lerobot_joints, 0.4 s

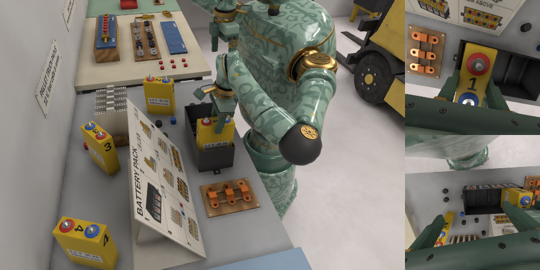R joints 132 10 -77 115 -92 113 -108, 286 10 322, 0 0 -100, 0 100 0, 110. L joints 97 49 -74 138 131 -121 -61, 378 170 175, 13 -5 -99, -17 -98 2, 46. Torso joints 257. Base. Camera 700 792 772, -30 -67 -68, -92 40 1
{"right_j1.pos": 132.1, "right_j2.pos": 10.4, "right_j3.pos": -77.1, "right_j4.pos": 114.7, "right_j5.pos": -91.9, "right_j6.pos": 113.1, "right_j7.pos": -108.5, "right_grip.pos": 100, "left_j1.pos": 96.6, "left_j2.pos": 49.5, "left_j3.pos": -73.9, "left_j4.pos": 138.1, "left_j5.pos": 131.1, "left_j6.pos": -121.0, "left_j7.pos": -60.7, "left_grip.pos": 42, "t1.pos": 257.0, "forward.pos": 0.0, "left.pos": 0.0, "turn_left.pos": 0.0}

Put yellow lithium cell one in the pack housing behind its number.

{"right_j1.pos": 132.1, "right_j2.pos": 10.3, "right_j3.pos": -77.0, "right_j4.pos": 114.8, "right_j5.pos": -91.8, "right_j6.pos": 113.1, "right_j7.pos": -108.3, "right_grip.pos": 100, "left_j1.pos": 92.2, "left_j2.pos": 49.5, "left_j3.pos": -75.1, "left_j4.pos": 138.6, "left_j5.pos": 126.0, "left_j6.pos": -120.0, "left_j7.pos": -61.3, "left_grip.pos": 32, "t1.pos": 257.3, "forward.pos": 0.0, "left.pos": 0.0, "turn_left.pos": 0.0}
